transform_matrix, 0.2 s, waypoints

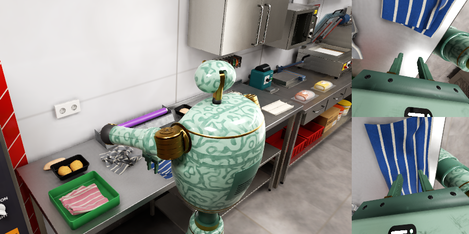R 376 -229 79, 2 0 -100, -99 -17 -2, 41. L 359 64 79, 1 0 -100, -98 -18 -1, 38. Base. Camera -650 832 1105, 64 -59 -48, -67 -75 3
right matrix: 0.168 -0.986 0.022 0.376 -0.986 -0.168 0.005 -0.229 -0.001 -0.022 -1.000 0.079; gripper: 0.041
left matrix: 0.180 -0.984 0.012 0.359 -0.984 -0.180 0.002 0.064 0.000 -0.012 -1.000 0.079; gripper: 0.038
base: 0.000 0.000 0.000

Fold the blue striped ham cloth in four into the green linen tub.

right matrix: 0.279 -0.960 0.021 0.386 -0.960 -0.279 0.007 -0.220 -0.001 -0.022 -1.000 0.082
left matrix: 0.282 -0.960 0.007 0.358 -0.960 -0.282 -0.004 0.057 0.006 -0.006 -1.000 0.083
